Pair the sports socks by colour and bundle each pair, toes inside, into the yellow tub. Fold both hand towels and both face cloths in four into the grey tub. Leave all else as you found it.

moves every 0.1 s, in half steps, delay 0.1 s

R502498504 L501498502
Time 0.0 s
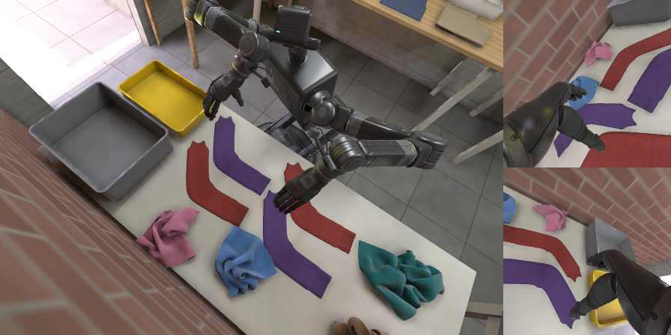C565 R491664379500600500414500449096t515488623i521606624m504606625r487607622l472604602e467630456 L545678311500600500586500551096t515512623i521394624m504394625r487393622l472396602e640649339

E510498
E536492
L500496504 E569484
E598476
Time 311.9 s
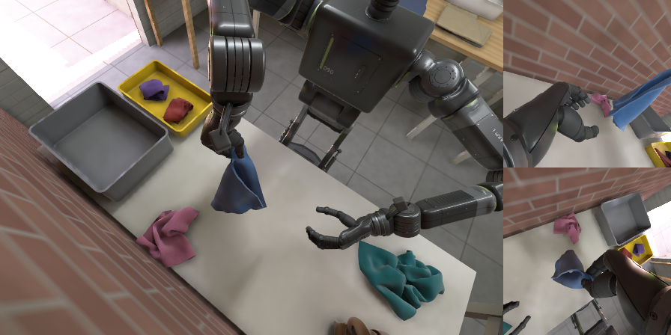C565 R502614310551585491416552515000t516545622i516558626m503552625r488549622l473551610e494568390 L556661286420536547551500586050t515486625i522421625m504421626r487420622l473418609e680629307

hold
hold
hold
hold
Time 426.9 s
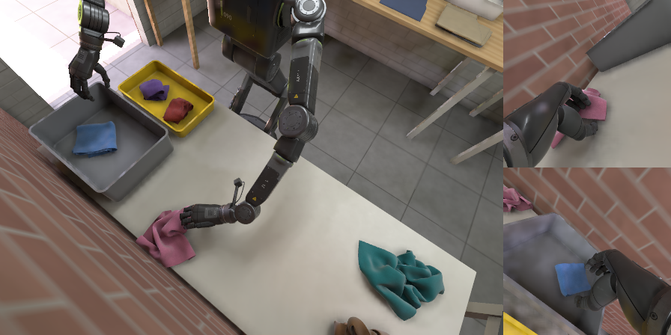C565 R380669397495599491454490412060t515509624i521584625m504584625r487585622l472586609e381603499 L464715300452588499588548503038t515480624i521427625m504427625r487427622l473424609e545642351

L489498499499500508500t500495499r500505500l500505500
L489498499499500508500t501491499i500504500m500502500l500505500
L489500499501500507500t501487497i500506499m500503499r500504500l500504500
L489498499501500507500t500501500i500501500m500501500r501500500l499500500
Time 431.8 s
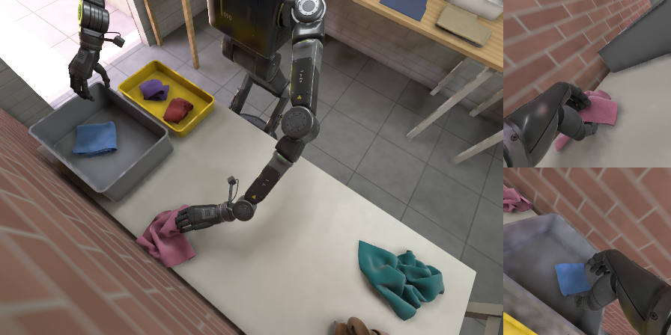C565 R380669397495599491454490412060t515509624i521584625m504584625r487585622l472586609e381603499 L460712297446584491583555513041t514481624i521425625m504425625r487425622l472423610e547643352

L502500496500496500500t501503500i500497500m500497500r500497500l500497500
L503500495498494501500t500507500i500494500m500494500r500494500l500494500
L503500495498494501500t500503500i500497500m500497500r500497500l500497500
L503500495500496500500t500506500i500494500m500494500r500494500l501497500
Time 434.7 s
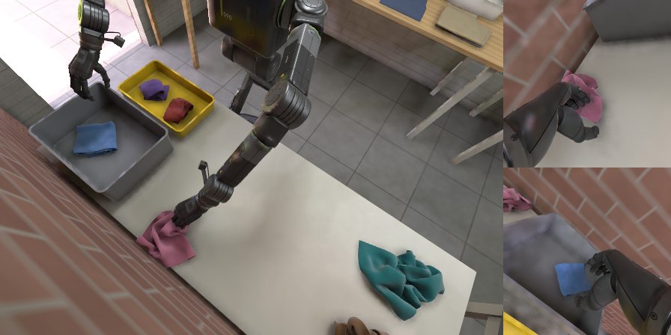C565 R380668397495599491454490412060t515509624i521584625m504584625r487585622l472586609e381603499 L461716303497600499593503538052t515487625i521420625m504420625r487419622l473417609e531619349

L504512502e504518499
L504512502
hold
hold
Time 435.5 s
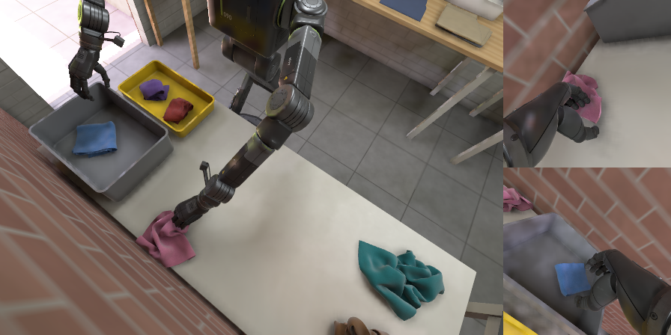C565 R380669397495599491454490412060t515509624i521584625m504584625r487585622l472586609e381604499 L461717303493600497592507538051t515486625i521421626m504421625r487420622l473418609e534622348

L500506500497500505500t500498500i500502500r500505500l499505500
L499504498498500504500t501490498i500507499m500503499r500505500l500505500
L497504500500500503500t502476495i499513498m500506499
L496504498500500503500t503465489i499520496m500510498r500504500l500504500
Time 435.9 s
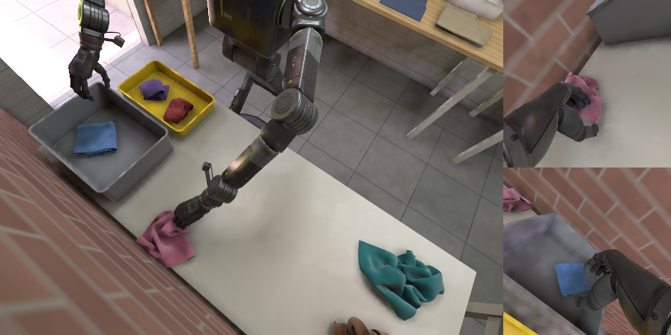C565 R380669397495599491454490412060t515509624i521584625m504584625r487585622l472586609e381604499 L460717302489599495592512537042t515481624i521424625m504424625r487426622l472424609e537624348

L496504498498500504500t502472490i499518496m500510498r500504500l500504500
L497502500498500504500t502483493i500515496m500509498r500506500l500506500
L498502501499500506500t501490496i500513496m500508499r500507500l500507500
L497502500498500507500t501489496r500506500l500506500
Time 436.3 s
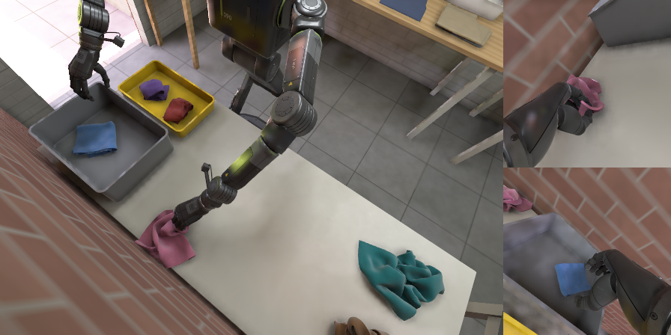C565 R380669397495599491454490412060t515509624i521584625m504584625r487585622l472586609e381604499 L458717301486599494592515537002t517454617i520438623m504434623r487432622l473430609e538627348

L498500501496500508500t501488495i499515496m500506500r500505500l500505500
L502498503497500510500t501487494m500505499r500504500l500504500
L507496505496500511500t501486494i499517495m500506499r500504500l500504500
L508494504496500511500t501485493i500517494m500506499r500503500l500504500
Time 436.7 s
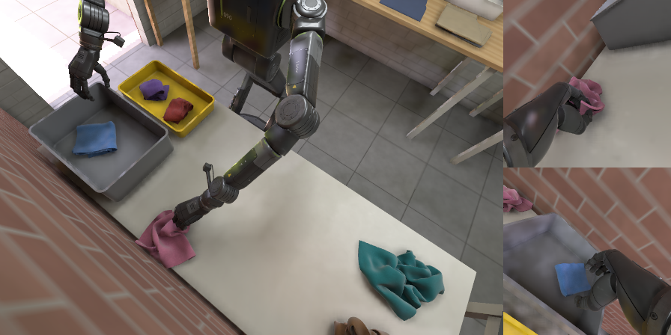C565 R380669397495599491454490412060t515509624i521584625m504584625r487585622l472586609e381604499 L458717301480598492591521537000t517453618i520439624m504440623r487439622l473437609e541630348

L505494503496500511500t502484493i500518494m500506499r500503500l500503500
L505492503497500512500t502483492i500519493m500506498r500503500l500503500
L505492503497500512500t501482491i499520493m501506498r500503500l500503500
L507492502496500511500m501506498r500503500l500503500
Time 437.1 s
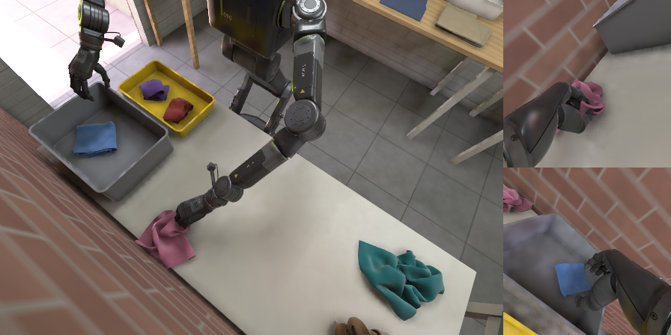C565 R380669397495599491454490412060t515509624i521584625m504584625r487585622l472586609e381604499 L458716302473596489589529536000t518453619i521439625m504443623r487443622l473441609e548634349

L504494502t501481490i499521492m501506498
L503496500m500507498r500502500l500502500
L500496500498500501500i499521491
Lt501480489i498522491m500507497r500502500
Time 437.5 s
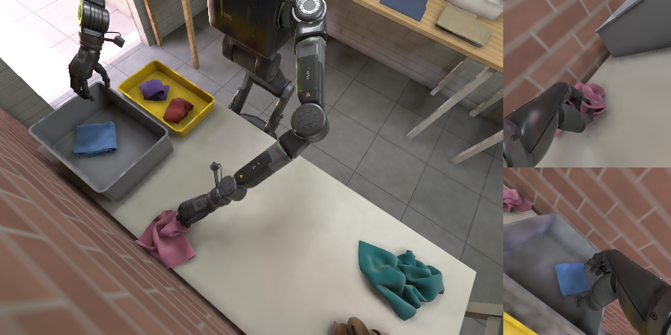C565 R380668397495599491454490412060t515509624i521584625m504584625r487585622l472586609e381604499 L459715302469594487587534535000t518453620i522440626m504444624r487446622l473444609e552638350

Lt501479489l500501500
hold
Ll500501500
Lt502479489i500523491m501507497l500501500
L503496500r500501500
L502486503
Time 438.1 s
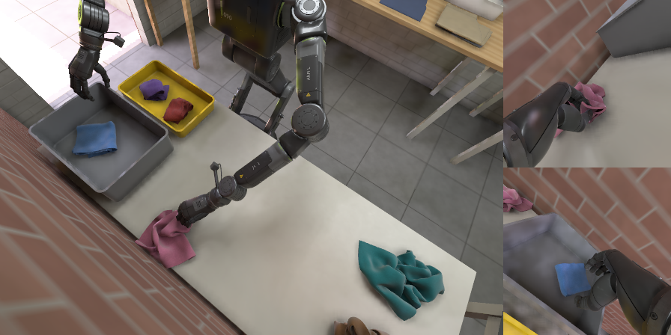C565 R380669397495599491454490412060t515509624i521584625m504584625r487585622l472586609e381604499 L459715302468594487587534535000t517452620i519440626m504445624r487448622l473446609e552638350

L504472505l500501500
L503464508t503478488
L505462509
L506460511
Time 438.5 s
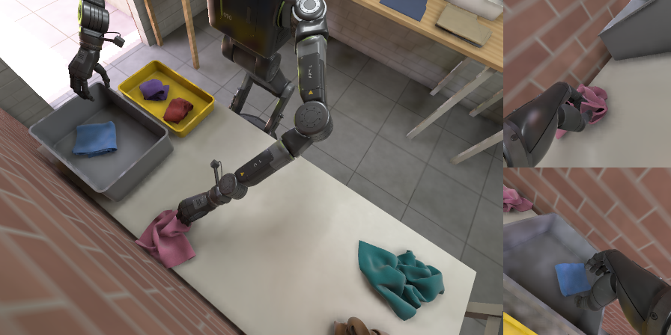C565 R380669397495599491454490412060t515509624i521584625m504584625r487585622l472586609e381604499 L459710302468594487587535535000t516452620i517440626m504445624r487449622l473447609e554634349

L506456511
L504454512m500508496
L506452513
L505450516502500499500
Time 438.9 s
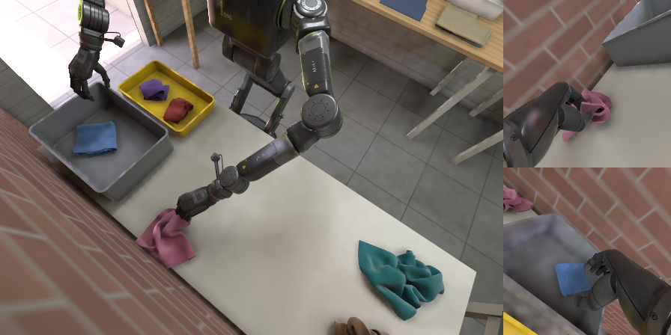C565 R380669397495599491454490412060t515509624i521584625m504584625r487585622l472586609e381604499 L460702304468594487587535535000t516452620i517440626m504445624r487449622l473447609e557625347

L506446518502498499500i503524491
L506440523502494496500
L506438526503490495500m502507497r500501500
L504432530502486493500m502507497l500501500
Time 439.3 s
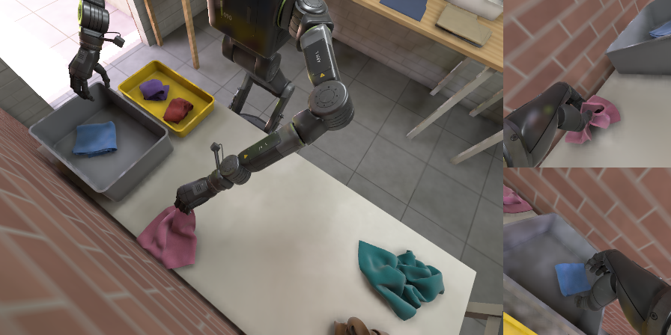C565 R380669397495599491454490412060t515509624i521584625m504584625r487585622l472586609e381604499 L461691308469594487587533537000t516453620i515440626m503446624r487449622l473447609e558612346

L505432532504484492500
L506428533504482492500t503477487m501508496e481406521
L506430533505480491500e492424522
L506430536506478488500e497432522
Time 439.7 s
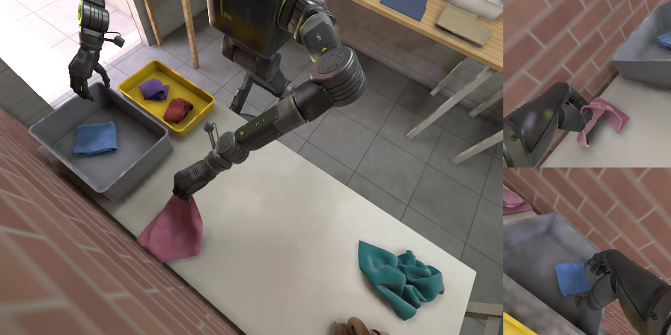C565 R380669397495599491454490412060t515509624i521584625m504584625r487585622l472586609e381603499 L462678314475596486583529548000t516453621i516441626m504446625r487450622l473448609e555592349

L505430539506478488500e494436525
L505428542507478489500e492434529
L505430542508478491500e495442529
L504430540510476490500e502458522
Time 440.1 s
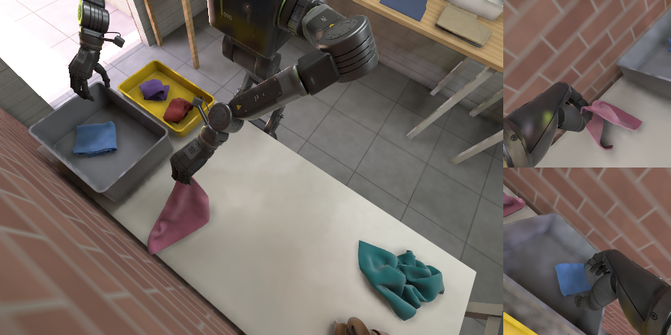C565 R380669397495599491454490412060t515509624i521584625m504584625r487585622l472586609e381603499 L463663322484598487576520562000t517453621i516441626m504446625r487450622l473448609e555578354

L504434540510476490500e504474515
L504436540510478490500e505484509
L504438537510478490500e504492505
L504438537511478491500e501498502
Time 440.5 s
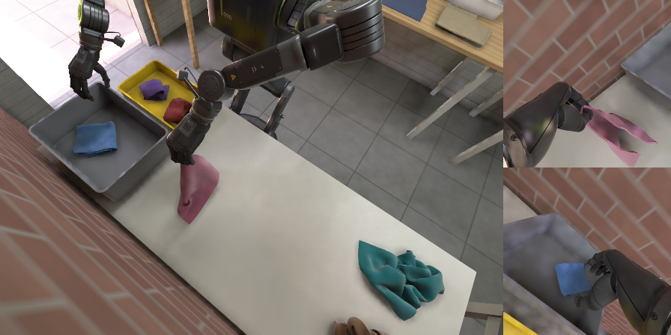C565 R380669397495599491454490412060t515509624i521584625m504584625r487585622l472586609e381603499 L464650330493599492565511575000t517453621i516441626m504446625r487450622l473448609e556572358

L504440540511476491500e494502499
L504440540514474492500e488498502
L504440540515474490500
L502440542515472490500
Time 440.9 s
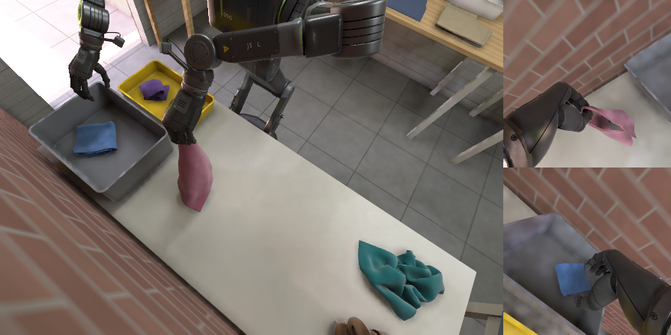C565 R380669397495599491454490412060t515509624i521584625m504584625r487585622l472586609e381604499 L464638338499600499552501586000t517453621i516441626m504446625r487450622l473448609e555571358

L502442542517472492500
L502444542515472493500
L505444542518470494500
L504444543518470494500i503524490
